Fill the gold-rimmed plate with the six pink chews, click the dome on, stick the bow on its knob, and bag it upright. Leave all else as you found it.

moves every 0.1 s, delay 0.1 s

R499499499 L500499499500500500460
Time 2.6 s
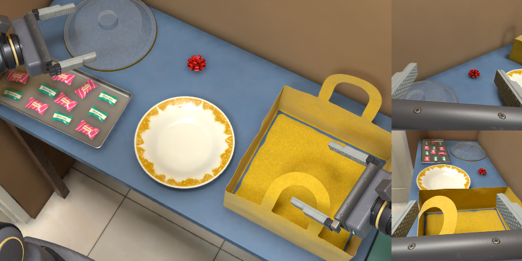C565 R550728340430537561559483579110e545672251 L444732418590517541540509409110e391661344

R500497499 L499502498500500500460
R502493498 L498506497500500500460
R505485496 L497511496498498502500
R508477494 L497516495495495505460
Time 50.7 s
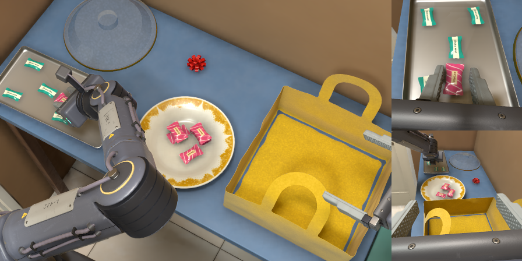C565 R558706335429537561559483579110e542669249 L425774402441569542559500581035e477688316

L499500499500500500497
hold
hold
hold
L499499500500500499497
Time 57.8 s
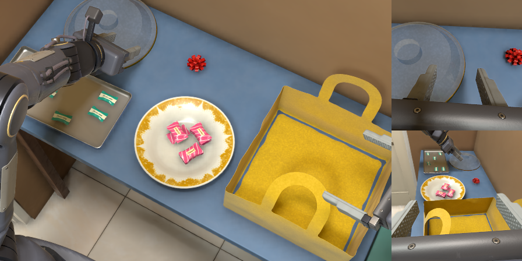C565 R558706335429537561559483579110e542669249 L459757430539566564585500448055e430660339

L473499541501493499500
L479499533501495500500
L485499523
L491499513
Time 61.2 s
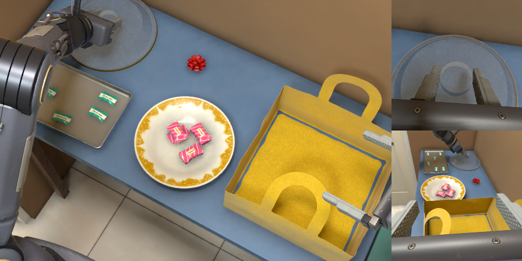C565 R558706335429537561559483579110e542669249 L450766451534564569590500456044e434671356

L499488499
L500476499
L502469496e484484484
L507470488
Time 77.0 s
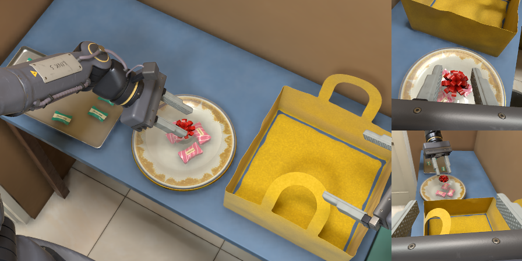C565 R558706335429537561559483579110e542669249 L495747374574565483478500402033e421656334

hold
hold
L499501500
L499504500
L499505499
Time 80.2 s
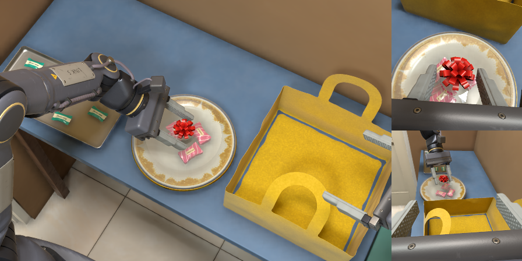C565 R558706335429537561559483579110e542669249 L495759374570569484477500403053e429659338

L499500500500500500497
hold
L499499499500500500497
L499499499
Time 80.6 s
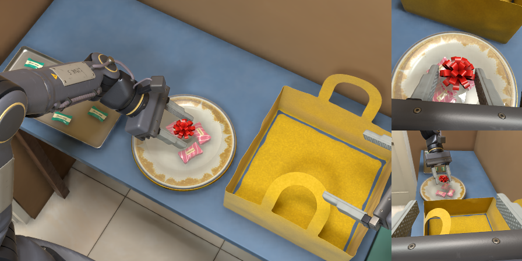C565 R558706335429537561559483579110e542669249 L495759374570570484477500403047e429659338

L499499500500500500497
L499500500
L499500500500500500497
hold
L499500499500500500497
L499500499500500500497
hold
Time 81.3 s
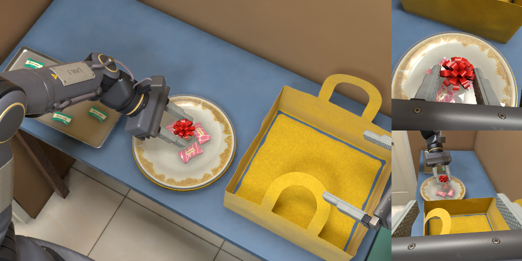C565 R558706335429537561559483579110e542669249 L495759374570570484477500403044e429659338

L499500500500500500497
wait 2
L499499500
L499497500
L499494500
L499492499
L499494499
L499496499
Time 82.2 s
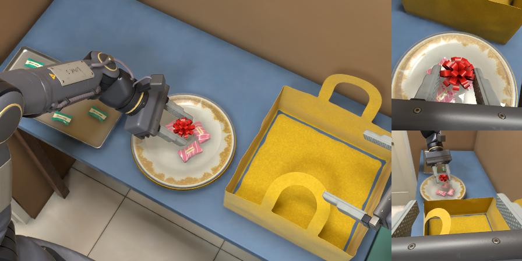C565 R558706335429537561559483579110e542669249 L494757374570570484477500403044e428659337

hold
hold
hold
L500494500
L500488501
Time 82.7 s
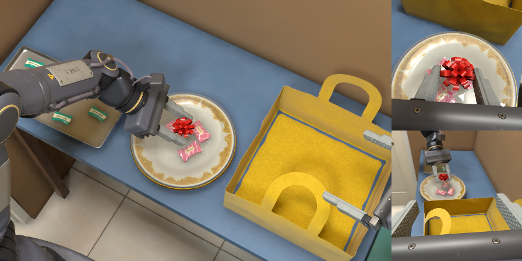C565 R558706335429537561559483579110e542669249 L494757374570570484477500403044e427658336

L500477503
L501468504
L503459504
L504458504e489494486
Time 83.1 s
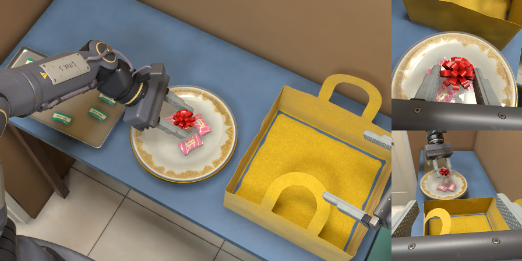C565 R558706335429537561559483579110e542669249 L495748375570570484477500403044e423656333

L511460504
L522465504
L534478502
L543489499500501499500
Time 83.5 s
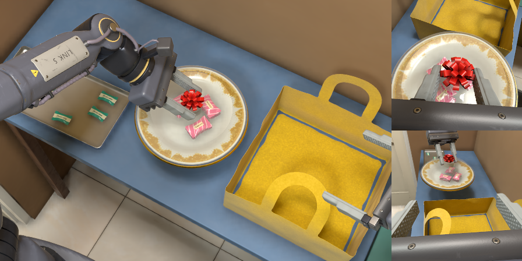C565 R558706335429537561559483579110e542669249 L500732377570570484477500403044e421655328

L549496493500502499500
L550498487500502499500
L550499480500503499500
L548498476
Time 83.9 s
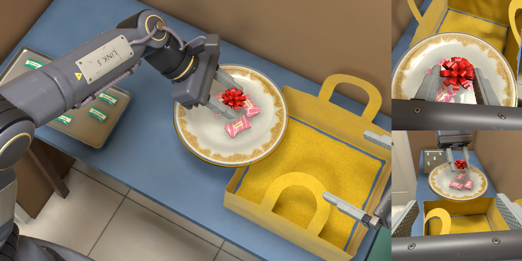C565 R558706335429537561559483579110e542669249 L521729374569570482475500403044e434658328

L547498473500502500500e532511489
L546498472500502500500
L547499473500503499500
L544500475500502499500
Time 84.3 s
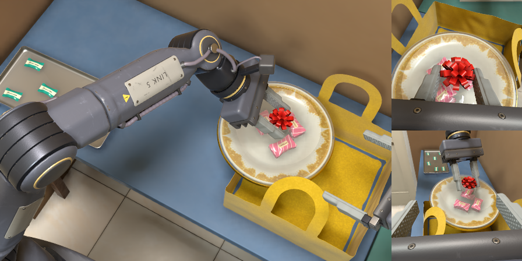C565 R558706335429537561559483579110e542669249 L542729363568570479471499404044e447662324

L536507478
L527515483
L515525491
L506533496
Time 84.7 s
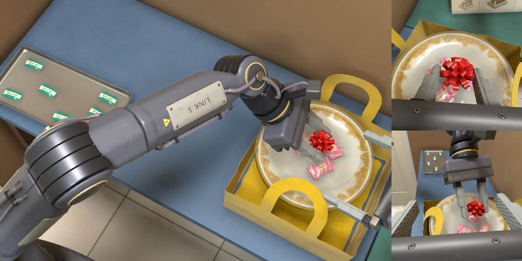C565 R558706335429537561559483579110e542669249 L558733353568570478470500405044e458669321

L500536500
L498537500
L498531500
L498526500
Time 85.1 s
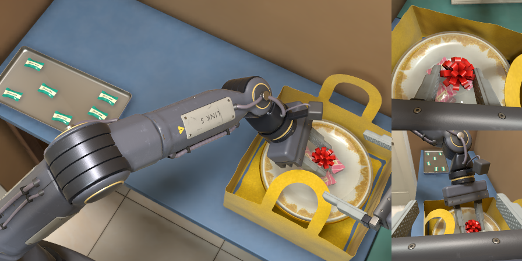C565 R558706335429537561559483579110e542669249 L560748352568569478470500405044e462673323

L498518500
L498511500
L498507499
L499506500500500500512
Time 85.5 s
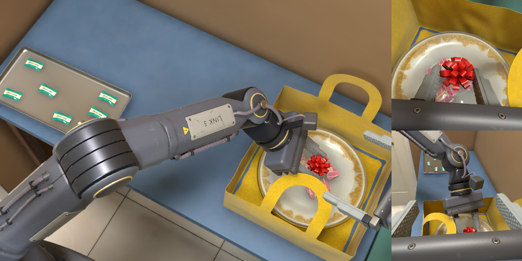C565 R558706335429537561559483579110e542669249 L560757352569569478470500405044e465676326

L499503500
hold
hold
hold
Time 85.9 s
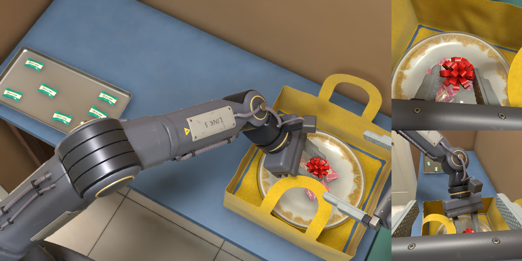C565 R558706335429537561559483579110e542669249 L560759352569569478470500405045e465676326

hold
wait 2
L498494500
L497488501
L495477501
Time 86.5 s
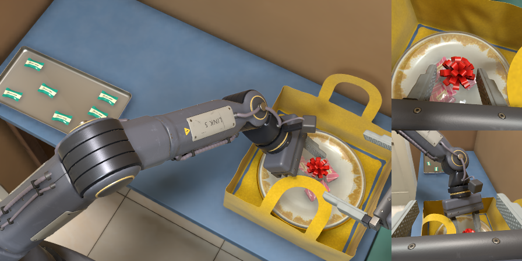C565 R558706335429537561559483579110e542669249 L560758352568570478470499405056e465676326

L493469502501501500524
L485461503
L475458507500500500500
L464463510e471478495
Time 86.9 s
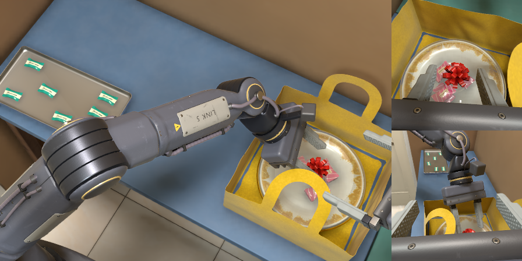C565 R558706335429537561559483579110e542669249 L557746353568570478469500405056e460671324

L457469513e468479497
L455474513
L455476514
L459479512
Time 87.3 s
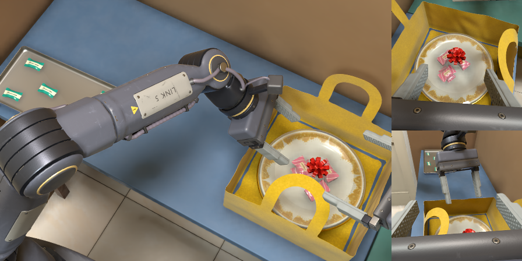C565 R558706335429537561559483579110e542669249 L540732358569569478469500405080e446662323

L466482510
L477488506
L486492504
L493496502
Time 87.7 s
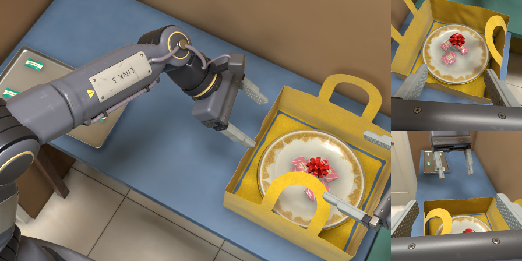C565 R558706335429537561559483579110e542669249 L526725363569569478469500405080e434657324

L497498501
hold
hold
hold
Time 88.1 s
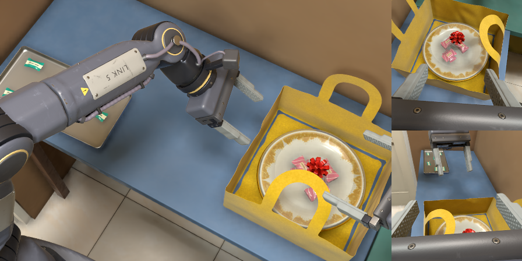C565 R558706335429537561559483579110e542669249 L525724364568570478469500405080e433656324

hold
hold
hold
hold
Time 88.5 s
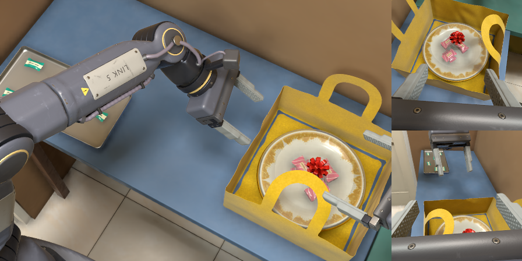C565 R558706335429537561559483579110e542669249 L525724364568570478469500405080e433656324

hold
hold
hold
hold
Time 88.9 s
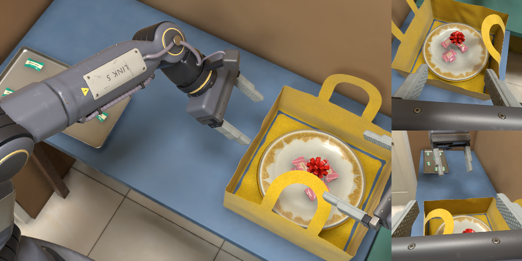C565 R558706335429537561559483579110e542669249 L525724364568570478469500405080e433656324

done
